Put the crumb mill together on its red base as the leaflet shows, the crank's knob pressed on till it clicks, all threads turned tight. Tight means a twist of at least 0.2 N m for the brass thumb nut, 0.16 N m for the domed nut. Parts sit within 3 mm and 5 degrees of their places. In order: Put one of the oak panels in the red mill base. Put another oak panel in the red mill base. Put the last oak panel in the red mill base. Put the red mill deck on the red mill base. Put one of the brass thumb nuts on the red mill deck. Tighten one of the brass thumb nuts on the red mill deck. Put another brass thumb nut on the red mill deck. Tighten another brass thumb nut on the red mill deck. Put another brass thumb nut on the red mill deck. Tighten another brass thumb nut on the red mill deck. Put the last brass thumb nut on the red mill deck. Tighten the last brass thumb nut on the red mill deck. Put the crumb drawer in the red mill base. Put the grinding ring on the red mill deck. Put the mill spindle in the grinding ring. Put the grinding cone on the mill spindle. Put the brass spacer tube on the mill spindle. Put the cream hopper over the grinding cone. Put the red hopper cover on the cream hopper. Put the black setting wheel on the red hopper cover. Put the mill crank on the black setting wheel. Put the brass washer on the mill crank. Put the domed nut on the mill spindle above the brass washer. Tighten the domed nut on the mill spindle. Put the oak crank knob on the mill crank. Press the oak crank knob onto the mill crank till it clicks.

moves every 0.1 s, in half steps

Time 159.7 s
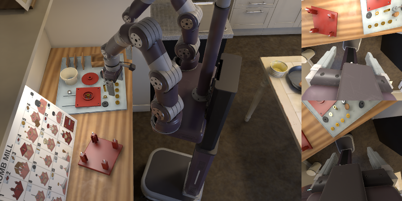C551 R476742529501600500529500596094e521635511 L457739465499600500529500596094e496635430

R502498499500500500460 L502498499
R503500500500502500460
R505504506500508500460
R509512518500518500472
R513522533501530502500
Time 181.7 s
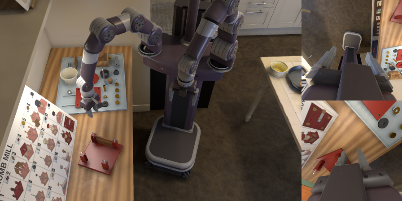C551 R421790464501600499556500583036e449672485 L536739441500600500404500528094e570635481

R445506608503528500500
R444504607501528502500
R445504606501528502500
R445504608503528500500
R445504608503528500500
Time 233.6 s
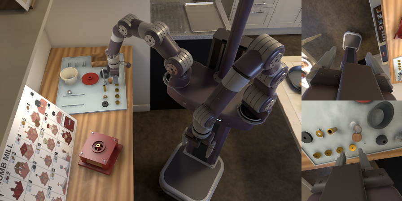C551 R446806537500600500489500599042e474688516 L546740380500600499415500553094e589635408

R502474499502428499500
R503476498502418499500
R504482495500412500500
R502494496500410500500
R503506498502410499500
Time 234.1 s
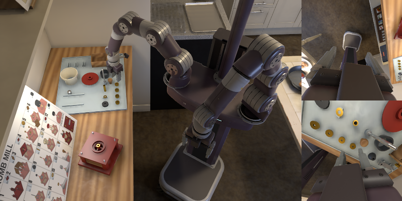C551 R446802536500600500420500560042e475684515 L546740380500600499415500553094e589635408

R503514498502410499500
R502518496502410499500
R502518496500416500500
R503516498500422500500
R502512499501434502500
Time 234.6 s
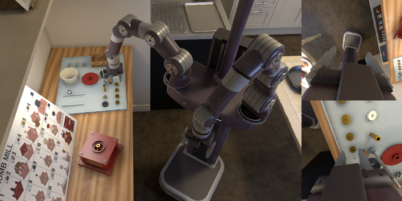C551 R447808536500600500401500484042e474688515 L545740380500600499415500553094e589635408

R502510499501450502500
R502506499500470500500
R502502499500484500500
hold
hold
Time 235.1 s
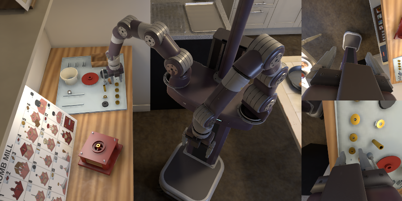C551 R447809535500600500407500463042e474690516 L546740380500600499415500553094e589635408

hold
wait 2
R501498504
R499500508
R499514508
R499530506
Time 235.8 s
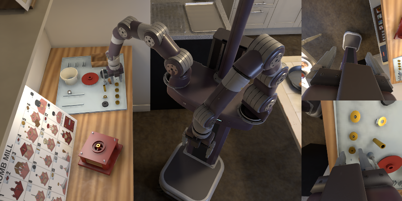C551 R446812537500600500407500464042e474692517 L546740380500600499415500553094e589635408

R500536503
R501534502
R503522500
R502510499
hold
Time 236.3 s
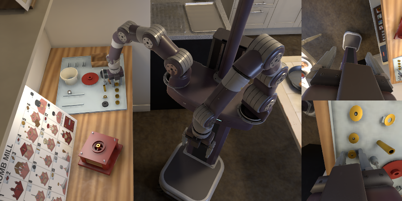C551 R446818537500600500407500464042e473699518 L546739380500600499415500553094e589635408

hold
hold
R502498499500500500495
hold
R503498500500500500495
hold
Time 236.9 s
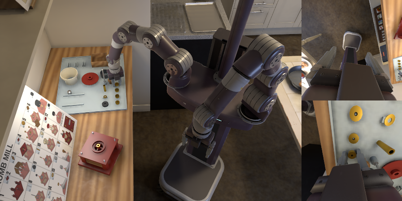C551 R446818537500600500407500464032e473699518 L545740380500600499415500553094e589635408

R502498499500500500495
hold
R502498499500500500495
hold
R502498499500500500495
hold
R502496499
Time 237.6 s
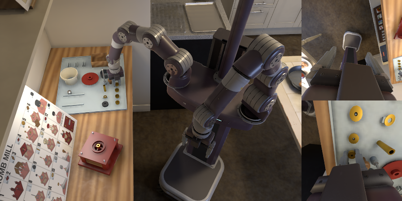C551 R446818537500600500407500464024e473699518 L546740380500600499415500553094e589635408

R503492500
R502480499
R502464496
R499450483500494500500
R494442459500486500500
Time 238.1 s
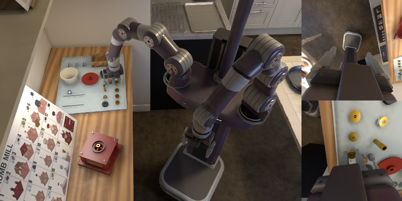C551 R446811536500600500408500462024e473692516 L546739380500600499415500553094e589635408

R484444434500478500500
R475460408499470498500
R468472390499462498500
R463478384500460500500
R462478383498458501500
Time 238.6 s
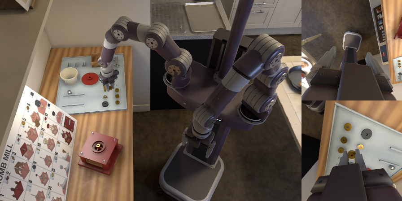C551 R438801511500600502423501437024e468681498 L545740380500600499415500553094e589635408

R464478381497458500500
R465478383497458500500
R468476383497458500500
R471476381498460501500
R477478379498460501500
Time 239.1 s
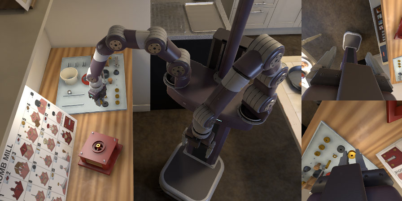C551 R428795479500600501453501412024e465678477 L545740380500600499415500553094e589635408

R482478379497460500500
R488476377497460500500
R498478380497462500500
R507482388498464501500
R512488405500468500500
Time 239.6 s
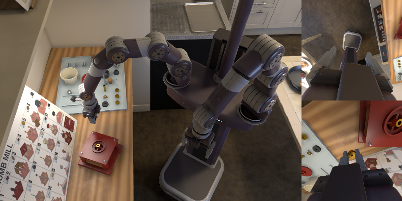C551 R425790450500600501484501401024e466676457 L545740380500600499415500553094e589635408

R512500425499476498500
R510508444497482500500
R505506468498490501500
R503502485498494501500
hold
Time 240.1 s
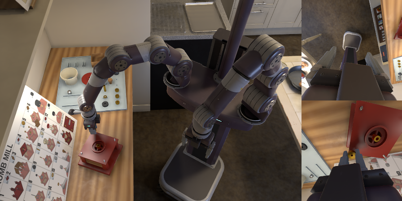C551 R427791434500600501502501400024e468678449 L545740380500600499415500553094e589635408

hold
hold
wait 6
R504496502
hold
hold
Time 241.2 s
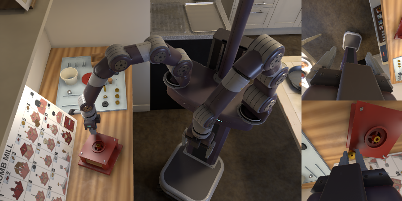C551 R427791434500600500503500400024e468678449 L545740380500600499415500553094e589635408

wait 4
R501498502
R498500501
R494502499
R492504499498502501500
R493504501
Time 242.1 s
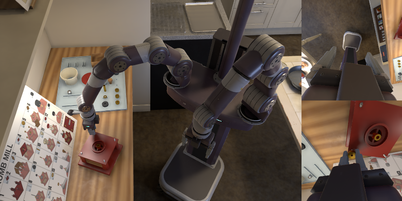C551 R426793434500600500502500400024e467680449 L545740380500600499415500553094e589635408

hold
R501500502
R503502500
R503506500
R503510500
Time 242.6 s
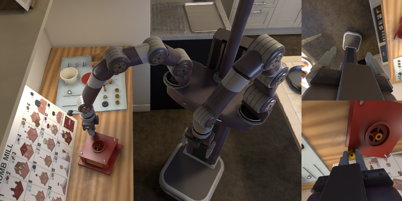C551 R425794434500600500502500400024e466681449 L545740380500600499415500553094e589635408

R503512500
R503510500
R503506500
R503504500
hold
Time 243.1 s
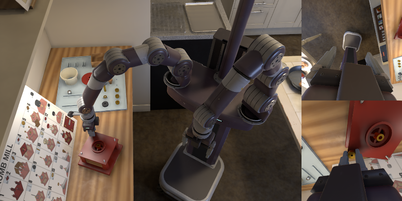C551 R425796434499600500502500400024e465683449 L546740380500600499415500553094e589635408

hold
R504504502500548500500
R503504500500598500500
R503504500500612500500
R503504500497614500500
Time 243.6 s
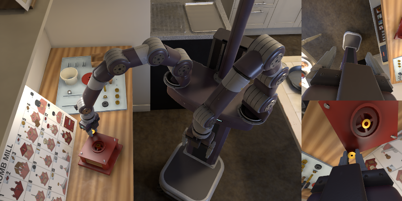C551 R425796434499600501438500422024e466683449 L546740380500600499415500553094e589635408

R503504500497614500500
R503504500499614498500
R503504500500616500500
R503504500500616500505
R503504500499616498500
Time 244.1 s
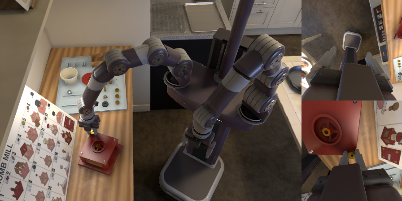C551 R425796434500600501402499520024e465684448 L546740380500600499415500553094e589635408

R503504500497616500500
R503502500497616500500
R503502500497614500500
R503502500499614498500
R503502500497616500500
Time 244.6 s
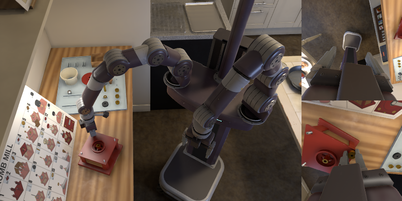C551 R425796434500600501462499593024e465684449 L545740380500600499415500553094e589635408

R504502502497616500500
R504502502497614500500
R504502502497616500500
R504502502497616500500
R504502502499616498500
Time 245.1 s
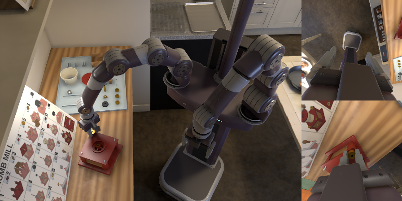C551 R425796434500600500566500575024e465684449 L545740380500600499415500553094e589635408

R504502502499614498500
R504502502498614501500
R504502502500614500500
R504502502499614498500
R504502502497616500500
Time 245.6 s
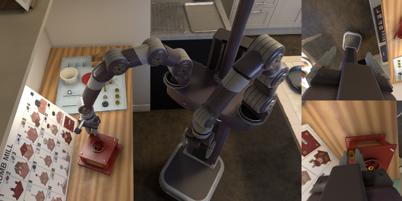C551 R425796434500600499594500465024e465684449 L545740380500600499415500553094e589635408

R504502502500616500500
R504502502500606500500
R504502502499568498500
hold
R504502502500504500500
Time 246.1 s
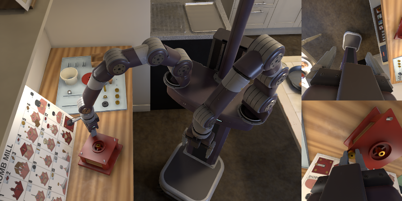C551 R425796434499600500556500417024e465683449 L545740380500600499415500553094e589635408

hold
hold
R504502502500500500510
R504502502500500500508
hold
hold
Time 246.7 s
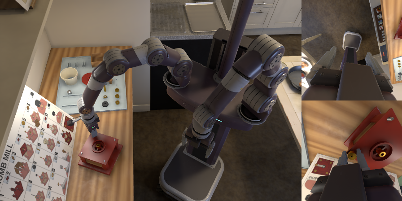C551 R425797434500600500556500417032e465684449 L545740380500600499415500553094e589635408

R503496500500492500500
R503496500500454500500
R503498500500412500500
R503498500501394502500
R503498500501390502500
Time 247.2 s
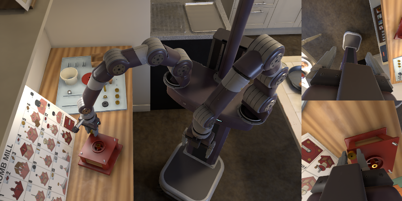C551 R425797434500600500591500459032e465684449 L545740380500600499415500553094e589635408

R503496500500390500500
R503496500500390500500
R502498503500390500500
R501498502501390502500
R503496500501392502500
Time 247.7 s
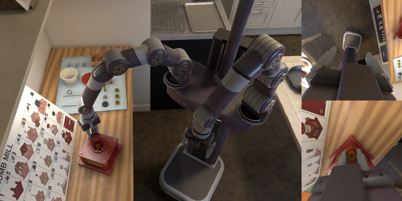C551 R425797434500600500573500568032e465684449 L545740380500600499415500553094e589635408

R503496500500390500500
R503498500502390499500
R503498500501390502500
R503498500501390502500
R503496500500390500500
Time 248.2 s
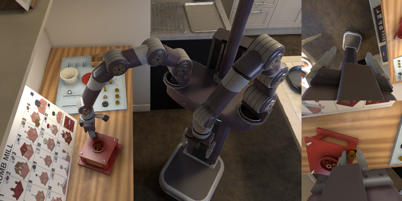C551 R425797434501600501476500597032e465684449 L545740380500600499415500553094e589635408

R503496500500392500500
R501498502501392502500
R503498500501390502500
R503496500501390502500
R503496500501392502500
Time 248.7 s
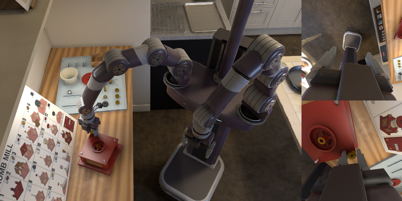C551 R425797434500600501404500527032e465684449 L545740380500600499415500553094e589635408

R503498500503390500500
R503498500503390500500
R503496500500390500500
R503496500500392500500
R502498503501392502500
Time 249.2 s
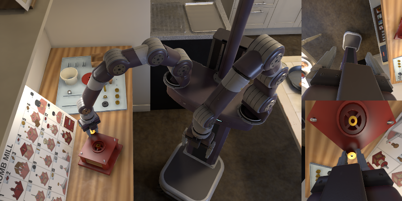C551 R425796434500600501422500438032e465683449 L545740380500600499415500553094e589635408

R504498502501390502500
R503496500500398500500
R503496500500438500500
R503498500500478500500
hold
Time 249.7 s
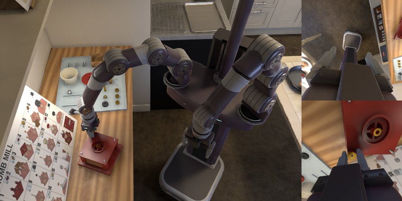C551 R425796434500600500481500402032e465683449 L545740380500600499415500553094e589635408

hold
R503498500498502501495
hold
R503496500500500500495
hold
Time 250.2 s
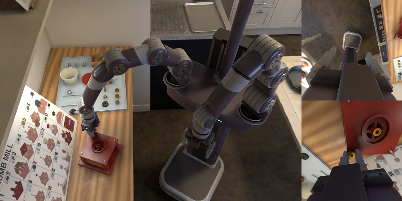C551 R425797434500600500481500402024e465683449 L545740380500600499415500553094e589635408

R503496500500500500495
hold
R503496500500508500500
R501496502500548500500
R501496502500588500500
R501496502500606500500
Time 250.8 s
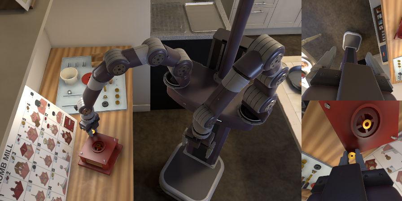C551 R425797434500600500439500421024e465683449 L545740379500600499415500553094e589635408

R501496502498608501500
R501496502497608500500
R501496502497610500500
R501496502500610500500
R501496502500610500500
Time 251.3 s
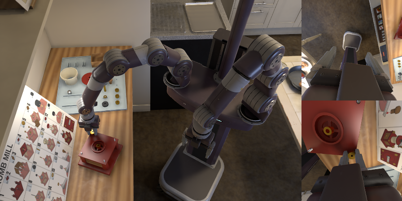C551 R425797434500600501400500503024e465684449 L545740380500600499415500553094e589635408

R501496502497610500500
R502496503497610500500
R502496503499610498500
R502496503499610498500
R502496503500610500500
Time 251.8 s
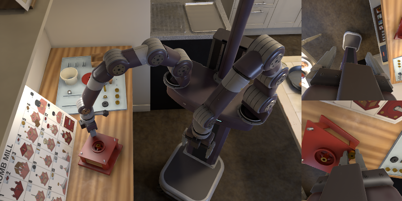C551 R425797434500600501464500593024e465684449 L545740379500600499415500553094e589635408

R504496502498610501500
R504496502497610500500
R504496502499610498500
R504496502499610498500
R504496502497610500500
